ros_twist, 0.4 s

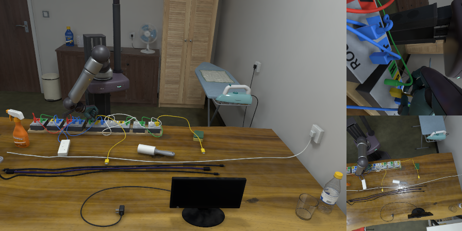R 269 -104 831, 29 61 -74, -90 43 0, 0, tips 16 35 105, 19 57 107, 7 44 69, -10 42 60, -22 40 55. Base. Camera 1828 -489 1647, -77 48 -43, 50 87 7

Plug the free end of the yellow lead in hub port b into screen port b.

twist: {linear: {x: -0.003, y: -0.008, z: 0.086}, angular: {x: 0.00, y: 0.00, z: 0.00}}
gripper: {position: 0.012}
thumb: {thumb_x: 0.001, thumb_y: -0.003, thumb_z: -0.002}
index: {index_x: 0.001, index_y: 0.002, index_z: -0.001}
middle: {middle_x: -0.002, middle_y: -0.001, middle_z: 0.002}
ring: {ring_x: 0.000, ring_y: -0.003, ring_z: 0.010}
little: {little_x: 0.000, little_y: 0.000, little_z: 0.000}
cmd_vel: {linear: {x: 0.000, y: 0.000}, angular: {z: 0.000}}
